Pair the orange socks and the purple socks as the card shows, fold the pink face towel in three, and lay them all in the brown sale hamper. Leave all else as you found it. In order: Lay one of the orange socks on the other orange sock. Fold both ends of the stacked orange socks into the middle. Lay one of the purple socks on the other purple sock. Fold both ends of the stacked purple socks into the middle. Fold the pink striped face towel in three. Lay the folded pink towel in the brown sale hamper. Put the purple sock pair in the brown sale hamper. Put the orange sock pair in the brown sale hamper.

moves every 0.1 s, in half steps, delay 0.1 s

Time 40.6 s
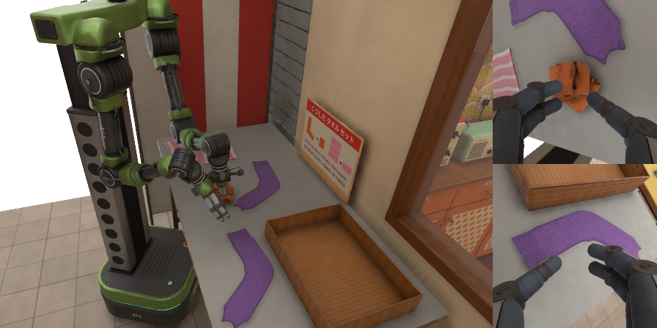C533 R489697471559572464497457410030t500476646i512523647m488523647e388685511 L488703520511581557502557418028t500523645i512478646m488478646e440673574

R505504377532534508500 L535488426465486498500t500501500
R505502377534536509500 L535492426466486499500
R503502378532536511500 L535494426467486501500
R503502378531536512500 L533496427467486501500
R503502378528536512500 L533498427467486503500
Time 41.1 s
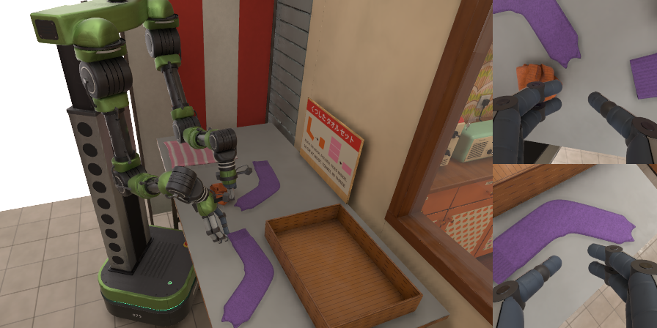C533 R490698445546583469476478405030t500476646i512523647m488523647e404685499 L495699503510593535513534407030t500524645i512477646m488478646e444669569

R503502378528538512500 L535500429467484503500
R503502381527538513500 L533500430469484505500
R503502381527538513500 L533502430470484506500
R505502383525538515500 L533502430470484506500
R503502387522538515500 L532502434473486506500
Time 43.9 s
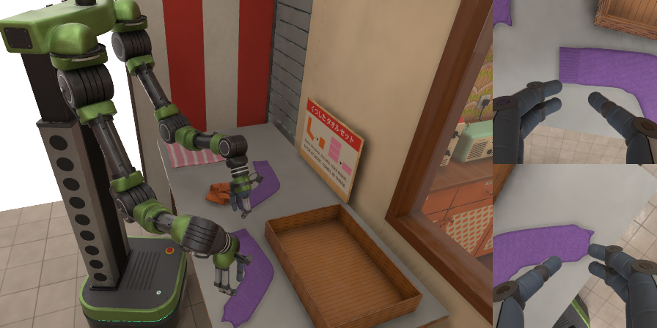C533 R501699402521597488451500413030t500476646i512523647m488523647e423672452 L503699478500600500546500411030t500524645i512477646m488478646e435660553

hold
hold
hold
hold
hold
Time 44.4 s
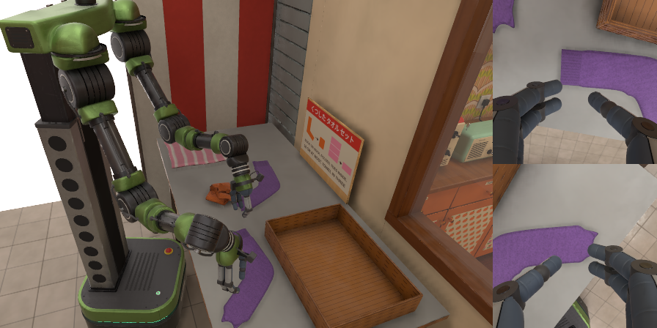C533 R502699404521597488452500412030t500476646i512523647m488523647e424672452 L504699479500600500548500412030t500524645i512477646m488478646e434660553

hold
hold
R499522501504500507500 L499522501
R500548500509500516500 L499548501
R503576500514500523500 L500578503
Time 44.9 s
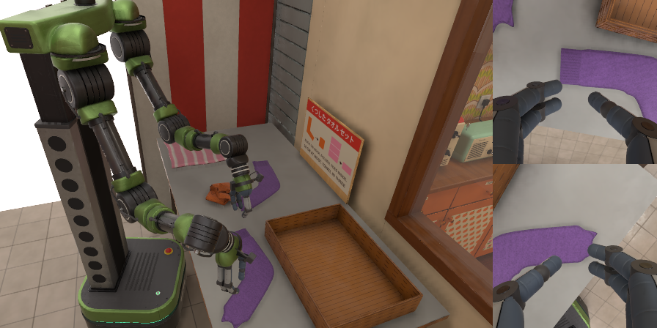C533 R502699403521597488452500412030t500476646i512523647m488523647e424672452 L504699479500600500548500412030t500524645i512477646m488478646e434660553

R504592499513500526500 L501594501
R503596500512500524500 L501596501
R501590501509500519500 L500590503
R499578501507500513500 L498578504
R499566501505500509500 L498566504
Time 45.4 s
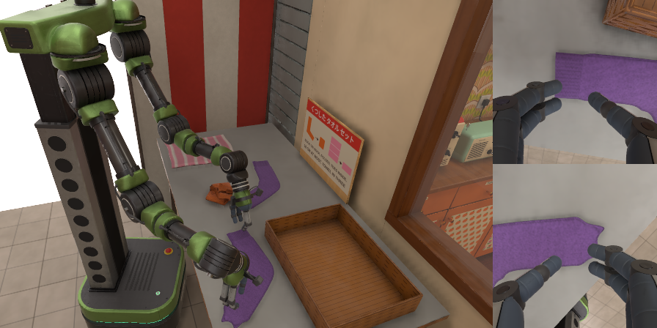C533 R503716403505600497452500412030t500476646i512523647m488523647e429667448 L504716479499600500548501412030t500524645i512477646m488478646e433661554

R499554501 L497556503
R499544501 L499546501
R499536501501500501500 L499538501
R499528501 L499530501
R499518501
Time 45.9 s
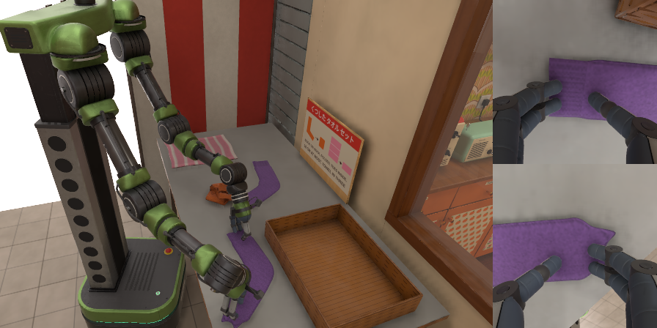C533 R503727403500600500452500412030t500476646i512523647m488523647e431665447 L504727479500600500548501412030t500524645i512477646m488478646e434661554

L499510501
Lm500499500
hold
hold
R500504503t500506500i500495500m500495500 L499506501t500496500i500504500m500504500
R500504506 L500504500
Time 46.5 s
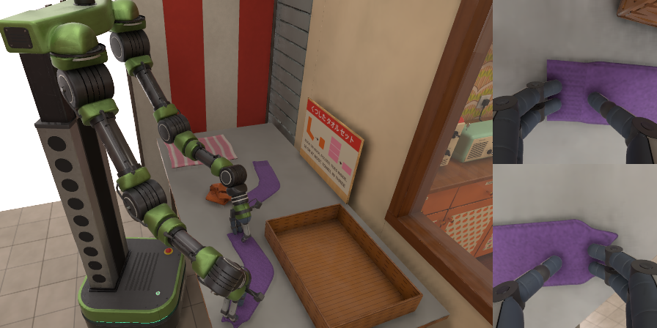C533 R503729403500600500452500412030t500476646i512523647m488523647e432664446 L504729479500600500548500412029t500524645i512477646m488477646e434660553

Ri500495500m500495500 L499504499t500496500
R500504506t500506500i500495500m500495500 L499504499t500496500i500504500m500504500
R500504506t500506500i500495500m500495500 L499504499t500496500i500504500m500504500
R500504506i500495500m500495500 Lt500496500
R500504506t500506500i500495500m500495500 L499504499t500496500i500504500m500504500
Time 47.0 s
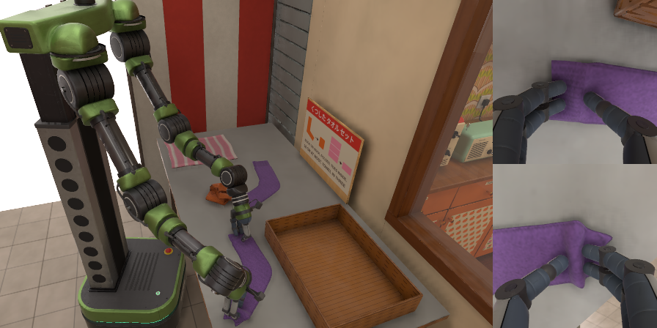C533 R503729404500600500452500412014t500485646i512516647m488516647e432665447 L505729478500600500548500412018t500518645i512483646m488483646e434660553

R500504506t500506500i500495500m500495500 L499504499t500496500i500504500m500504500
R500504506i500495500m500495500 L499504499t500496500
R500504506t500506500i500495500m500495500 L499504499t500496500i500504500m500504500
R500504506t500506500i500495500m500495500 L499504499t500496500i500504500m500504500
R500504506t500506500i500495500m500495500 L500504497t500496500
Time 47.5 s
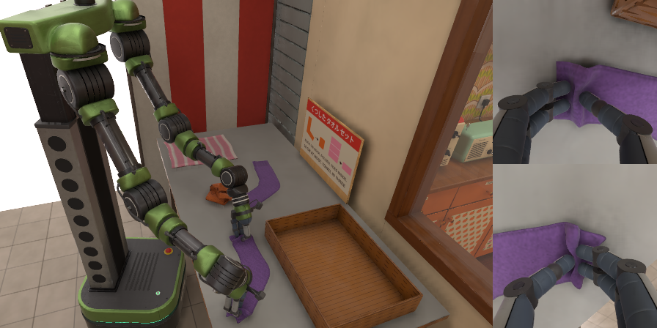C533 R504729404500600500452500412001t500492646i512509647m488509647e432665447 L505729478500600500548500412009t500513645i512487646m488488646e435659552

Rt500506500i500494500m500494500 Lt500496500i500504500m500504500
R498502504t500501499i500494499m500493499 L500502500t500496500i500504500m500504500
R498492504499500499500i500492499m500497499 L499490501t500496500
R498476507497500497500t500510495i500492496m500492496 L498474504t500495500i500504500m500504500
R500452511496500496500t500522489i500485492m500484492 L501452507t500495500i500504500m500505500
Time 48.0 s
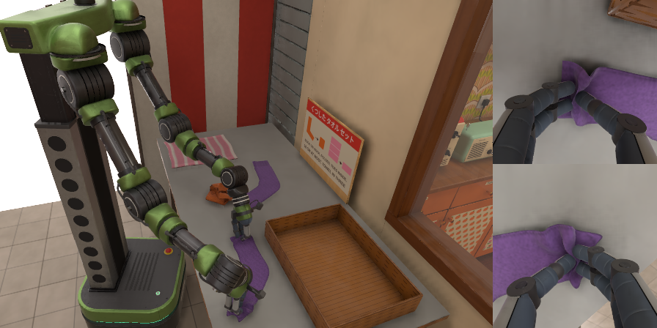C533 R504729405500600500452500412000t500491647i512505648m488507648e432665447 L505729477500600500548500412000t500509646i512492646m488492646e435658552

R499430520496500493500t500531481i500479487m500477487 L502432514t500495500i500504500
R500412538496502493500t500532479i500476486m500475486 L505414528t500494499i500505500m500505500
R501402557496504493500t500531480 L510404546500502500500t500498499i500506500m500506500
R502404578499504496500 L514404567500504500500i500507499m500507499
R504412595500504497500 L517410585500506500500t500485493i500510495m500511495
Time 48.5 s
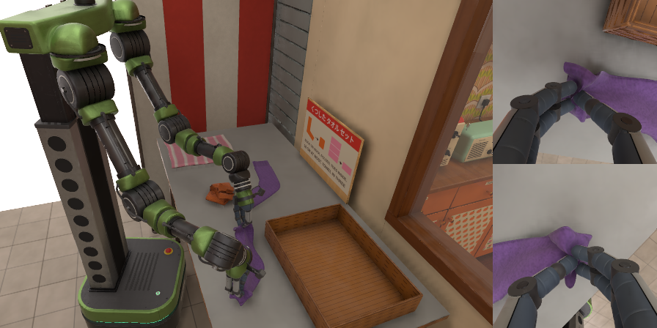C533 R504713411505600497451500413000t500494646i512505647m488507647e429669452 L507713482500600500547500412000t500508647i512494648m488494648e434661555

R504428606501506499500 L517428600500506500500t500473486i500517490m500518490
R504442612503506500500 L518442607500506500500t500466478i500523485m500524485
R504458606503506500500 L517458602500506500500t500468479i500524486
R505470592504504502500 L514470591
R502484564 L511484561501504501500m500523486
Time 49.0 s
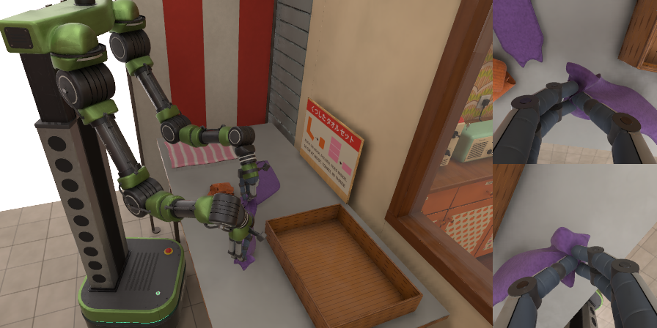C533 R506700432506600497448501415000t500495646i512505647m488507647e426674462 L510700501500600499543499410000t500505646i512495647m488496647e434667564

L505494534
hold
hold
L499500501
hold
hold
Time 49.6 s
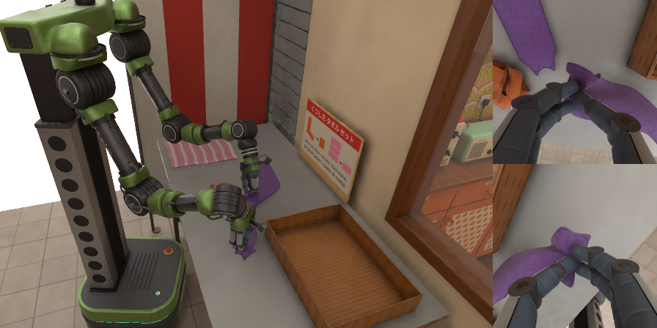C533 R506698438505600499447502415000t500495646i512505647m488507647e425675465 L511699507500600500542500409000t500505646i512495647m488496647e434668568

hold
R505500526500502500500 L509500524
R515498554500504500500 L521500552500502500500
R527498587500506500500 L539498585500504500500
R534496608500506503500 L547498605500506500500
R538498621500506503500 L553498617500508500500
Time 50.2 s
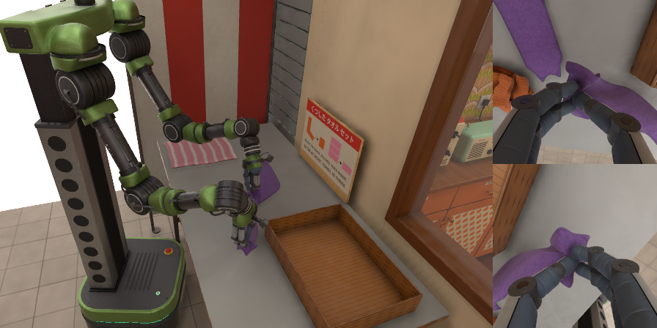C533 R508698444505600499446502416000t500495646i512505647m488507647e426676467 L514698513500600500541500409000t500505646i512495647m488496647e435668570

R540498627501508501500 L556498623500508500500
R540498630501508501500 L557498628500508500500
R542498631501508501500 L557498628500508500500
R542500631501508501500 L557500628500508500500
R542500631501508501500 L557502628501508499500
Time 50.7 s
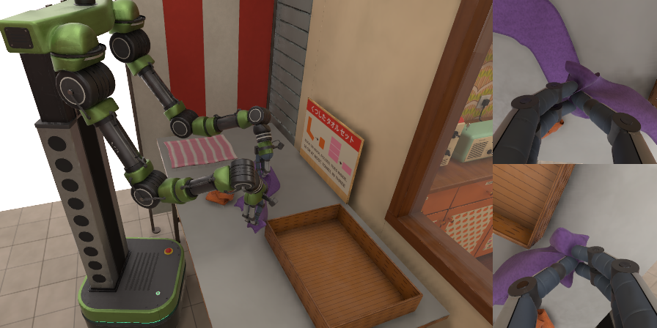C533 R516698469502600499442500419000t500495646i512505647m488507647e428676476 L526698537500600500537500407000t500505646i512495647m488496647e441667580

R542502631 L557502628501508499500
R540502630500508500500 L557502628501508499500
R540504630500508500500 L557504628500508500500
R539506631503508500500 L557504628500508500500
R540508633503508500500 L556508626500506500500
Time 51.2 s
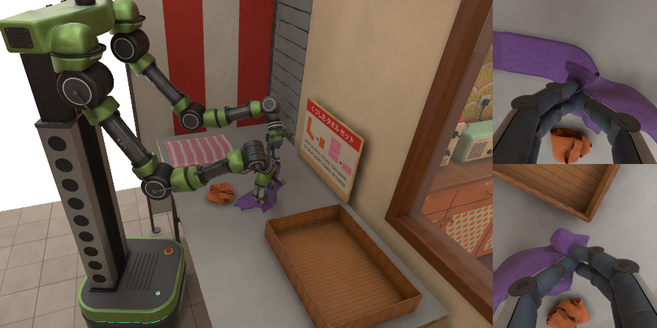C533 R525698495501600499437500422000t500495646i512505647m488507647e433675485 L538698563500600500531500405000t500505646i512495647m488496647e449663590

R539514631501508501500 L556512626500506500500
R539522628501508501500 L555522625501506499500
R531534620 L546534619501508499500
R505560592501504499500 L514562591
R471584560 L477584560
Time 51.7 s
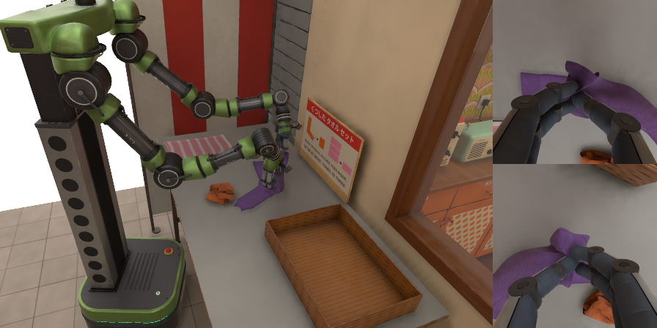C533 R533701521500600500433499426000t500495646i512505647m488507647e440670496 L549701588500600500527500404000t500505646i512495647m488496647e459653601

R435586536 L437586535
R410574527 L412572526
R407558521 L406556523
R416552519 L416550519
R437548515 L436548514
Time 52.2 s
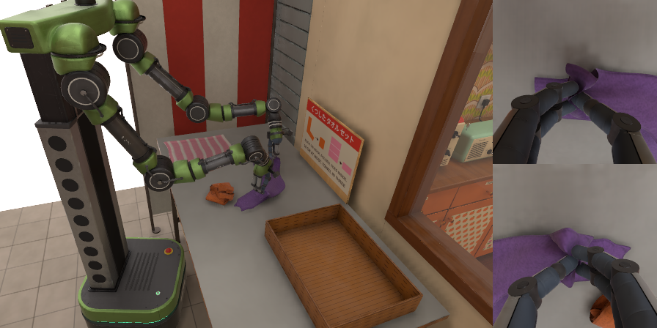C533 R522716531500600500433500426000t500495646i512505647m488507647e428677497 L539716598500600500525500403000t500505646i512495647m488496647e449663605

R456548512 L454548510
R472544505 L473544506
R483538502 L483538505
R490526501 L490526501
L494516500
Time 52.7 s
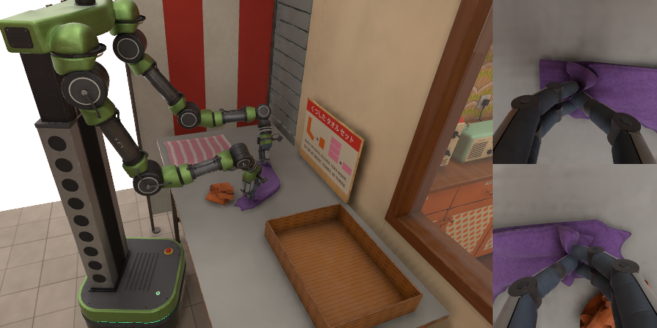C533 R513725533500600500433500426000t500495646i512505647m488507647e419680496 L530725600500600501525500403000t500505646i512495647m488496647e440670605

R497506500
hold
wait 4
R499502499 L499500499499500499500
hold
L499500499
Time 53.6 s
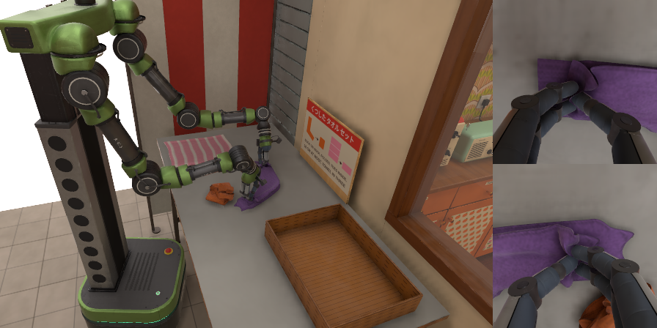C533 R513727533500600500433500426000t500495646i512505647m488507647e418681496 L529727600500600500525500403000t500505646i512495647m488496647e439670605

hold
hold
R496500498t500526484i500481489m500479489 L499498501497500500500t500474484i500519489m500519489
R493498496503500497500t500506494i500498496m500497496 L497496503t500494494i500502496m500502496
R492496494t500483499i500518499m500516499 L496496504496500498500t500517499i500482499m500486499
R492498494503500497500t500479500i500525500m500522500 L496498504496500498500t500527500i500475500m500480500
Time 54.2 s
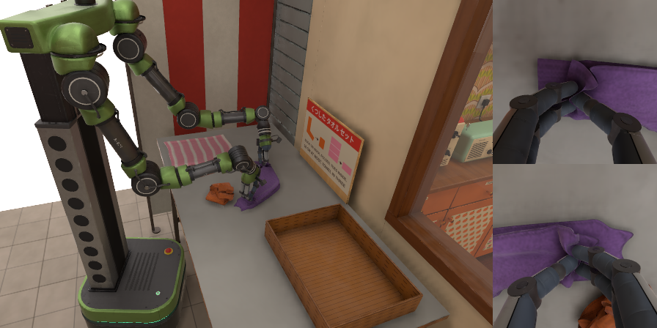C533 R512727533501600501433501426000t500494645i512506646m488507646e418681496 L529726600500600499525499403000t500505645i512494646m488495646e439670605

R493498496503500497500t500471501i500527501m500526500 L496498504t500529501i500473501m500472501
R493498496t500483501i500515501m500515501 L496498504497500500500t500517501i500484501m500481501
R493498496503500497500t500492500m500506500 L496498504497500500500t500506500i500494500m500490500
R492498494503500497500 L496498504496500498500m500498500
R492498494504500496500i500499500 L496496504496500498500t500499500i500501500
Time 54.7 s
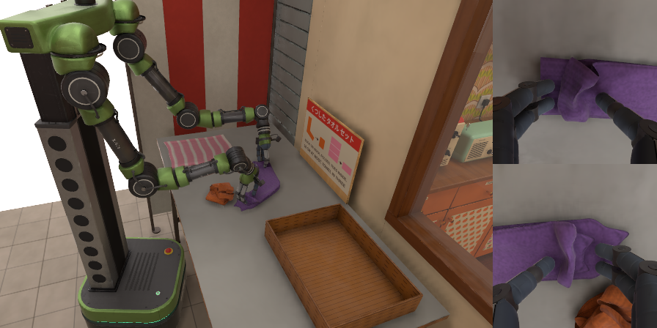C533 R511726532503600502433504426046t500468645i512531647m488531647e415682495 L529726601501600496525496403047t500533646i512469647m488469647e439670606

R492496494 L496496504496500498500
R492496494503500497500 L496496504496500498500
R492496494503500497500 L496498504494500500500
R492496494504500496500 L496498504494500500500
R493498496 L496498504496500498500
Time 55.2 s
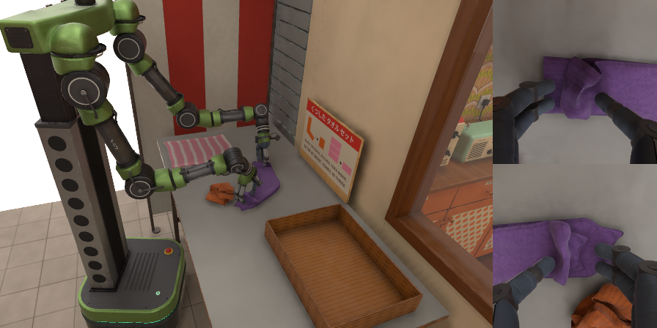C533 R510725531504600504433506426046t500468645i512530647m488531647e413682494 L528725602502600494525493403046t500532646i512469647m488469647e438671607

R494506497503500497500 L497504503
R496512498 L497510500499500499500
R496518498 L497518500
R497522500 L497522500
R497524500 L497522500
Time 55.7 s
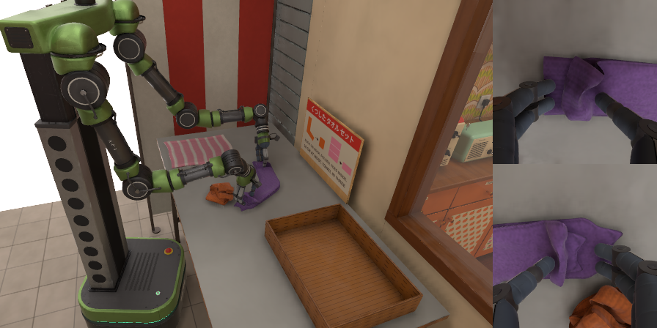C533 R509727530506600506433509426046t500468645i512530647m488531647e411683493 L528726602502600491525491404046t500532646i512470647m488469647e438671607

R497522500 L499520499
L500514500
R499510499
Ri500501500
hold
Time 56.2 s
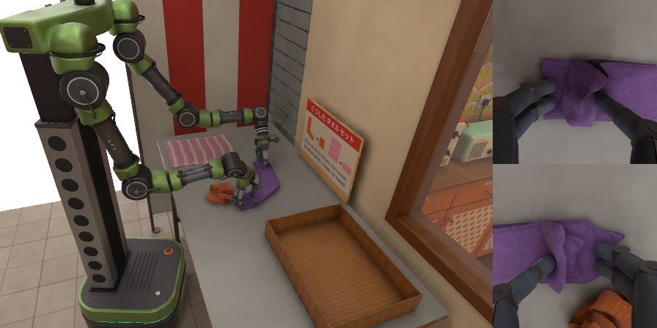C533 R509729530506600506433509426045t500468645i512530646m488530646e411683493 L528729602503600492525491404045t500532646i512470646m488470646e438671608

hold
R499508501t500505500i500496500m500496500 L499508496t500495500i500504500m500505500
R500508503
R501508504 L500508494t500495500i500504500
R501508504t500505500i500496500m500496500 L497508494t500495500i500504501m500504501
R501508504t500505500i500496501m500496501 L499506493t500495500i500504501m500504501
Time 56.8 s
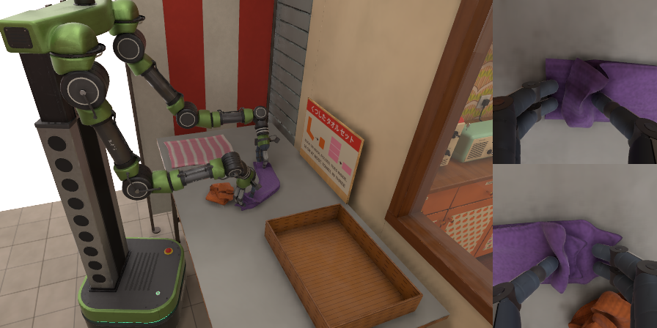C533 R509729531506600506433508426038t500472645i512527646m488528646e411683493 L528729602503600492525492404037t500528646i512473646m488474646e438671607

R501508504 Lt500495500i500504501m500504501
R501506504t500505500i500496501m500497501 L499506493t500495500i500505500m500505500
R501508504t500505500i500496500m500496500 Lt500495500i500505500m500505500
R501508504i500495500m500496500 L499506493t500495500i500505500m500505500
R501506504t500505500i500495500m500496500 Lt500495500i500505500m500505500
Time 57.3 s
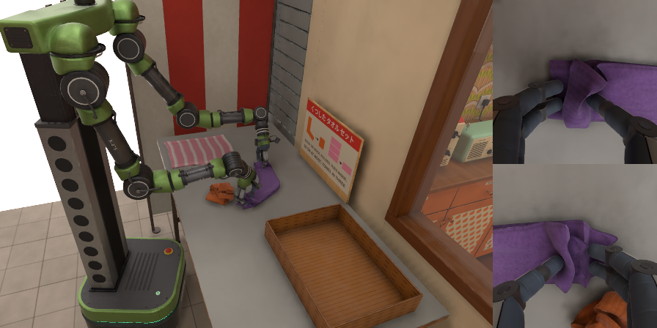C533 R510729531506600506433509426027t500479645i512522646m488523646e412683493 L529729601503600492525491404025t500521646i512479647m488480647e438671607

R501506504t500505500m500496500 L499506493t500494500i500505500m500505500
Rt500505500i500496501m500497501 Lt500494500i500505500m500505500
R501506504t500505500i500496501m500497501 L499504493t500494499i500504500m500505500
Rt500505500i500496501m500496501 Lt500494499i500504500m500504500
R501506504t500505500i500495500m500496500 L499504493t500494499i500504500m500505500
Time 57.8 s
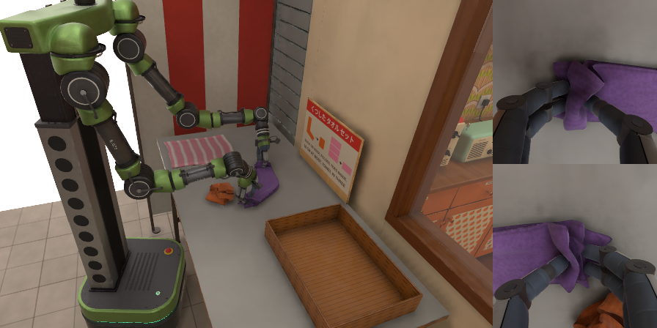C533 R511729532506600506433509426016t500484646i512516647m488518646e412683494 L529729600503600491525491404011t500514646i512486646m488486646e438671607

Rt500506500i500495500m500495500 Lt500495500i500504500m500505500
R500506503t500506500i500495500m500495500 Lt500495500i500505500m500505500
R499504501t500506499i500495500m500495500 Lt500497500i500505500m500505500
R500492503500498500500t500501499i500494500m500495500 Lt500499500i500506500m500506500
R504478507499496501500i500493500m500494500 Lt500499499i500506499m500507499
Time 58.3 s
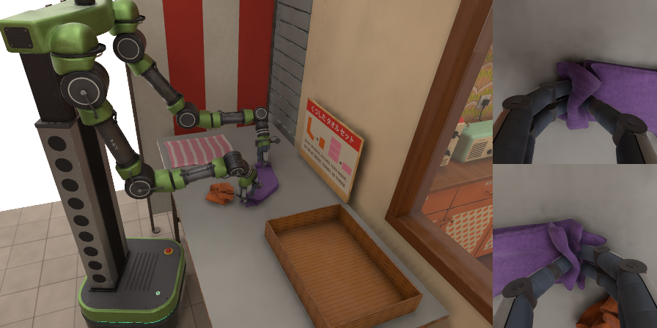C533 R511729533507600506433509426006t500489647i512511647m488513647e413682494 L529729599503600491525491404004t500511647i512489647m488490647e438671607

R508456514499492501500i500493499m500494499 Li500507499m500507499
R514438520499486501500i500492499m500493499 Li500507499m500503499
R519424532497480500500i500492498m500493499 L497506497i500507499
R526418542496474501500 Li500508499
R534426553496466501500t500503499i500494498m500493499 Lt500486494i500510495m500511495
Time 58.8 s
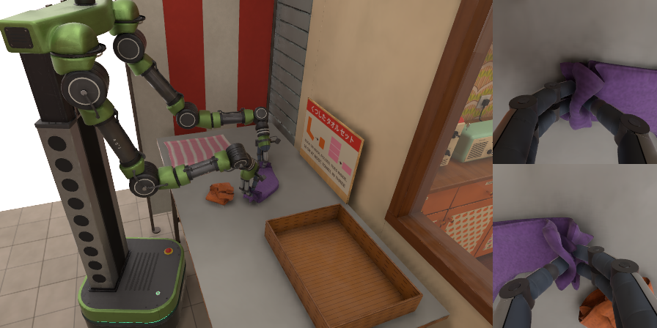C533 R513720536505600506438508422004t500486646i512506648m488508647e417681496 L529729599503600491525491404004t500514647i512493648m488493648e438671607

R539440562494460503500t500506498i500494498m500496498 Lt500476487i500517490m500520490
R541462566494458503500t500516493i500487494m500489494 Lt500468481i500523486m500526486
R542480568494456503500t500526487i500480489m500482490
R543500569496456501500t500532481i500474484m500477486
R542516568496456501500i500475485m500477487
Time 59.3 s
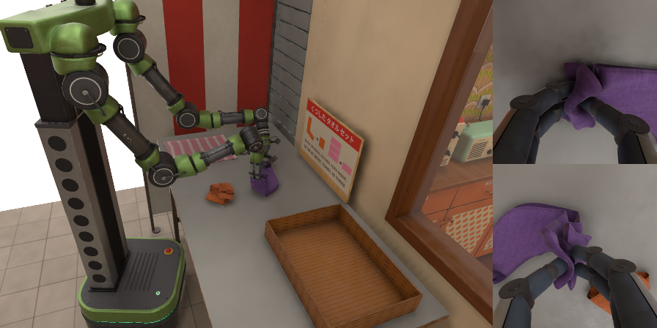C533 R521709548503600503460504408001t500487646i512504648m488505647e433673503 L529729599503600491525491404000t500511645i512495647m488495647e438671606

R541534563497460503500t500530482
R535548558497464503500
R528554547499470501500
R522554537499476501500
R516548526500482500500
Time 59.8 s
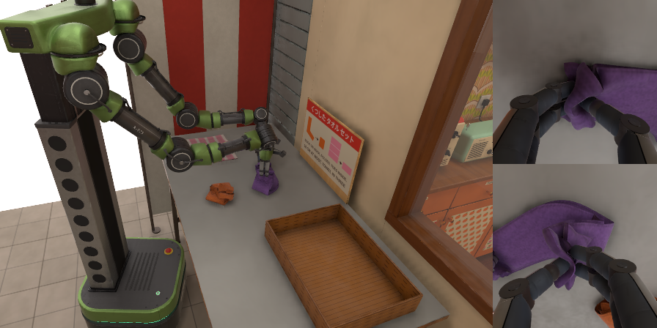C533 R528714559500600500485500401000t500488645i512504647m488504646e446662511 L529729599503600491525491404000t500511645i512495647m488495647e438671606

R511542517500488500500
R505528509
R501516504
hold
hold
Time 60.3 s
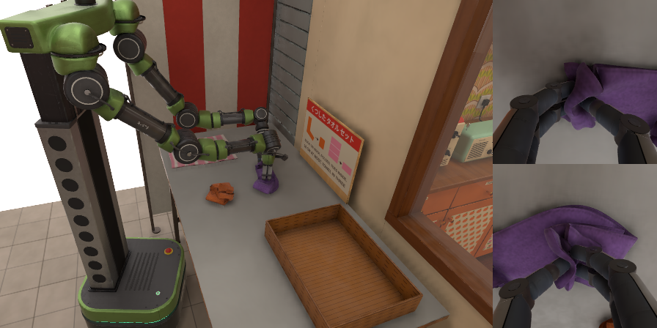C533 R531723564500600500495500400000t500488645i512504647m488504646e451657514 L529729599503600491525491404000t500511645i512495647m488495647e438671606

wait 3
R499500499t500525486i500480488m500482490
R499498499t500511494i500496495m500497496
R499496499t500494499i500513499m500513500
R499496499t500489500i500518499m500517500
R499496499t500487501i500518500m500518501
R499492499i500512500m500512500
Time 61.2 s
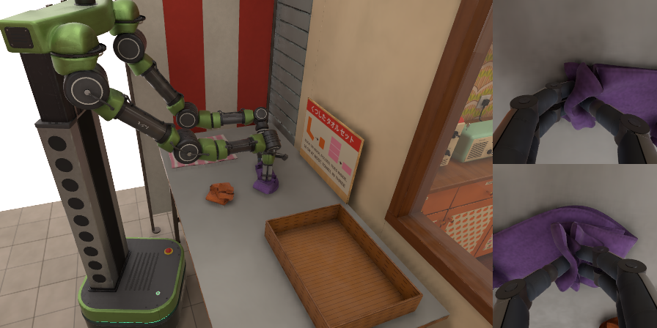C533 R531723564500600500495500400011t500484644i512512646m488513646e451657514 L529729599503600491525491404000t500511645i512495647m488495647e438671606

R499478496t500497500i500504500m500504500
R497462489 L497502497
R497446470t500501500 L497488494503502500500
R494436445 L499472490504504499500
R492434416500500497500 L501448480509506497500
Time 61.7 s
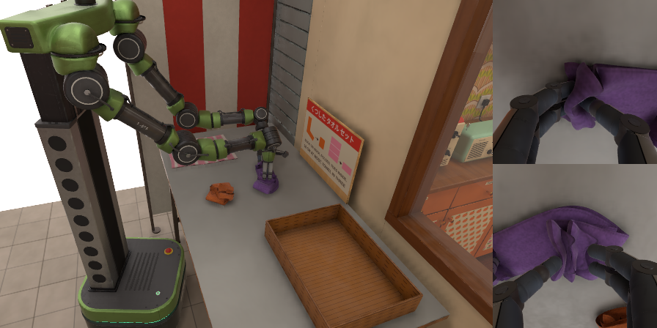C533 R531717563500600500495500400030t500476645i512523646m488523646e450658512 L529729599503600492525491404000t500511645i512495647m488495647e438671606

R492436395 L504428472514508498500
R489446381 L507414461520512495500
R489454372500500497500 L508410451526514495500
R489462370 L509416439531518495500
R488466368 L510426430537520495500
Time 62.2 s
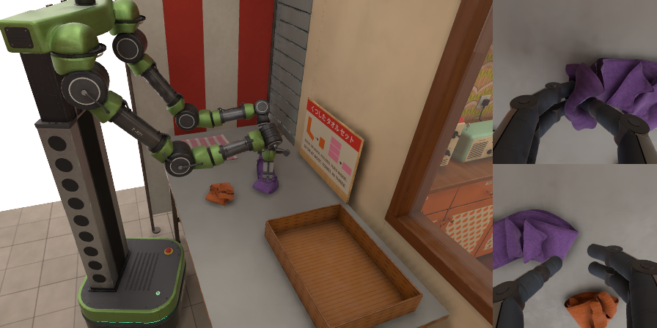C533 R530705543502600500495501400029t500477645i512523646m488523646e446665503 L530715594505600502519501402000t500510645i512495647m488495647e439671602

R490470367500500497500 L511442424540522495500
R488474365 L514460421541522497500
R488476365 L514480421542524498500
R488480368 L514494421544524500500
R489482375500500497500 L512506420542524501500
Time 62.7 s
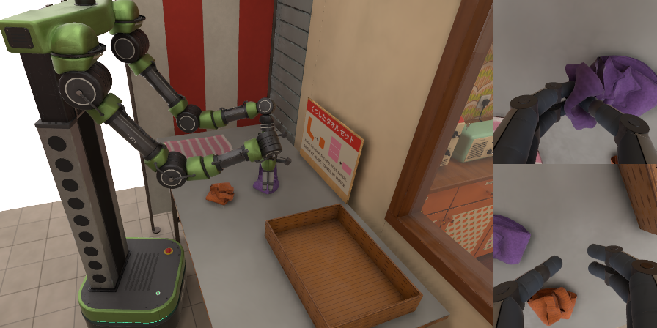C533 R528699516504600501495501400029t500477645i512523646m488523646e443668491 L533704580509596527505527404000t500510645i512494647m488495647e444667591

R490486391 L512516420542522501500t500472484
R492490425 L514530421544520503500
L511542424542520504500
R498498486 L510550432537518504500
L509552445531514504500
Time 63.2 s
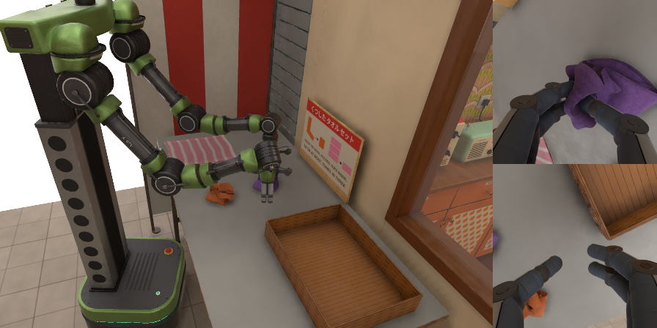C533 R527696496505600502495502400029t500477645i512523646m488523646e442669483 L536707564513583553490555417000t500509644i512494647m488495647e449660577

L505550459524510502500
L502544470517508500500
L500530483
hold
L499506499500502500500
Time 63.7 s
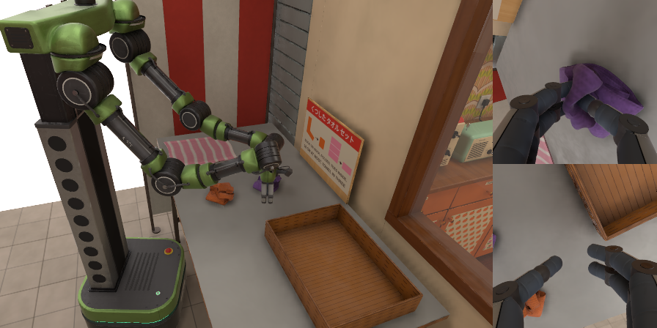C533 R527696495505600501495501400029t500477645i512523646m488523646e442669483 L538716556516574566483568428000t500509644i512494647m488494647e454651567

hold
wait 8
Lm500524487
L497500497t500482490i500515491m500515491
Lt500502498i500496497m500495497
Lt500518501i500481499m500480499
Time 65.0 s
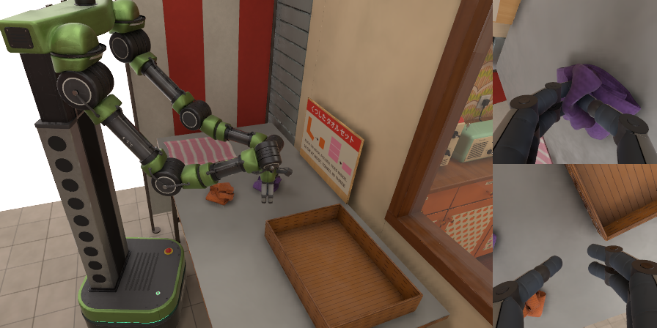C533 R527696495505600501495501400029t500477645i512523646m488523646e442669483 L538717556517574566482568429000t500509644i512494647m488494647e454651567

Lt500521502i500478500m500478500
Lt500521502i500479501m500479501
Lt500509501i500490501m500490501
Lt500502500i500497500m500497500
Lm500501500
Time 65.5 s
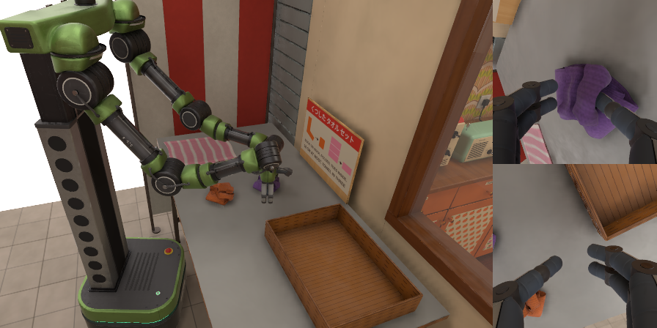C533 R527696495505600501495501400029t500477645i512523646m488523646e442669483 L538717555517574566482568429042t500530645i512471647m488471647e454651567

Li500501500
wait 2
Rt500494500i500505500m500505500 L492488480
L488470459
L483440436
R498502504 L482420434
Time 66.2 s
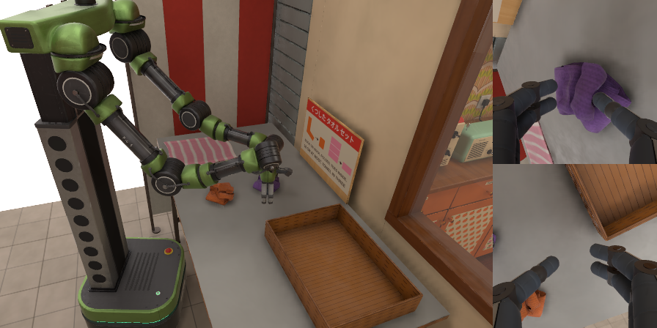C533 R527696495505600501495501400037t500472645i512526646m488526646e442669483 L537714551517574566482568429041t500530645i512472647m488472647e454651566

R505504514 L488414459490496501500
R512508530499498501500 L497424497477494502500
R520510544500498503500 L505448531465490503500
R524512552 L511472553457490504500
R527514555500498503500 L511488561455488504500
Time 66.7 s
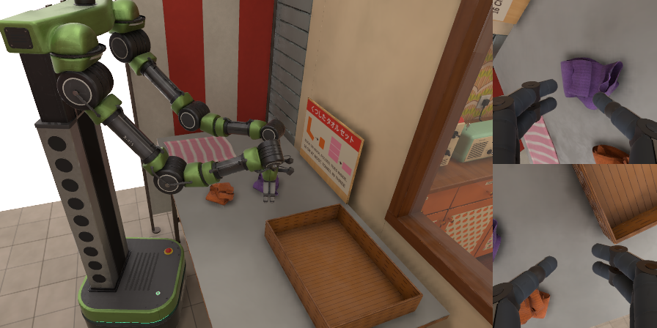C533 R529697500504600501496501400040t500471645i512527646m488527646e444668485 L536700547514581556484558420041t500530645i512472647m488472647e453651565

R527514555 L514496564455488504500
R525514556499498501500 L512502563456488506500
R525514556499500501500 L515504563455488507500
R527514557500500503500 L514508564455488507500
R525514556500500503500 L515510565455488507500
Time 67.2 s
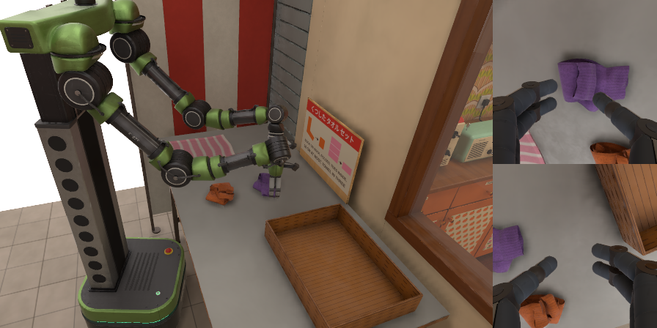C533 R535699511502600500497500400040t500471645i512527646m488527646e449664489 L539700559507596529490529405041t500529645i512472647m488472647e454656579

R527514555500498503500 L515510565456486509500
R524512552 L514510561457488510500
R517508539499498501500 L510508546469490508500
R509506521
hold
